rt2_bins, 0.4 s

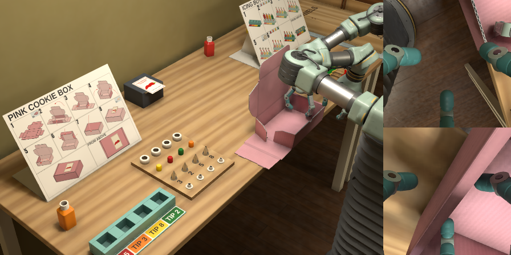R 534 -38 28, 1 -6 -100, -13 99 -6, 69, tips 0 -44 144, 36 21 144, -36 21 144. L 374 -17 109, 21 3 -98, 95 22 21, 68, tips 0 48 147, 34 -20 142, -33 -19 141. Base. Camera -359 1406 1123, 59 -56 -59, -68 -73 1

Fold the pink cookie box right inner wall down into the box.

0 127 130 127 128 128 128 111 128 129 128 129 129 128 128 128 128 140 175 142 116 140 195 173 128 116 117 124 130 125 130 130 126 128 128 128
